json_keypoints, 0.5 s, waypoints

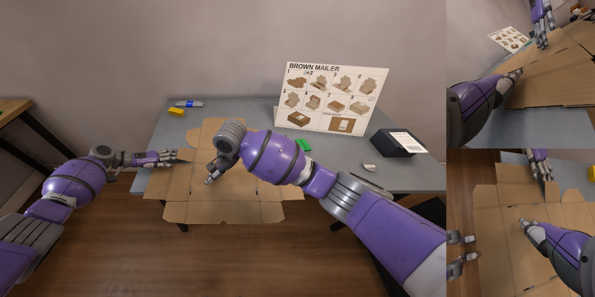R 388 -24 875, -40 -40 -83, 58 58 -56, 28, tips 55 104 74, 27 143 97, 5 150 105, -18 145 97. L 518 266 788, 8 -23 -97, -49 84 -24, 29, tips 57 -103 74, 27 -142 98, 5 -153 102, -18 -145 97. Base. Head 0 49. Camera 136 -1 1370, 66 0 -75, 0 -100 0
{"right": {"points": [436.1, 24.0, 974.3, 374.3, -38.2, 888.9, 402.5, -10.2, 861.7], "thumb": [55.5, 103.6, 74.4], "index": [26.7, 143.1, 96.5], "middle": [4.7, 150.5, 104.6], "ring": [-17.7, 145.4, 97.1]}, "left": {"points": [508.3, 294.4, 904.5, 505.5, 286.9, 782.3, 529.6, 245.5, 794.2], "thumb": [56.5, -103.4, 74.0], "index": [26.7, -142.5, 97.9], "middle": [4.5, -153.3, 102.0], "ring": [-17.6, -144.6, 97.1]}, "base": [0.0, 0.0, 0.000], "head": [0.000, 0.851]}

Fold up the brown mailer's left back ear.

{"right": {"points": [439.8, 26.4, 962.3, 373.2, -39.8, 883.3, 401.4, -11.4, 852.1], "thumb": [55.6, 103.6, 74.4], "index": [26.6, 143.1, 96.5], "middle": [3.7, 156.0, 98.9]}, "left": {"points": [511.3, 295.4, 904.5, 508.5, 287.9, 782.3, 532.5, 246.4, 794.2], "thumb": [55.2, -104.2, 74.3], "index": [26.7, -143.6, 95.7], "middle": [4.5, -152.9, 102.4]}, "base": [0.1, 0.0, 0.000]}
